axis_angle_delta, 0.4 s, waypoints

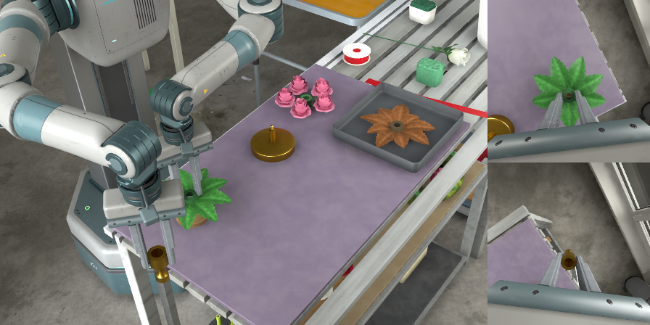R 765 -416 205, -1 0 -100, -56 -83 1, 35. L 571 -204 87, -1 0 -100, -28 -96 0, 32. Base. Camera 1451 -761 1086, -58 47 -67, 68 73 -7

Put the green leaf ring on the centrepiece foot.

right position: 0.0 0.0 0.0; gripper: 0.0
left position: -0.9 8.4 4.7; rotation: -0.35 0.87 -0.35 0.1; gripper: 2.8
base: 0.0 0.0 0.0
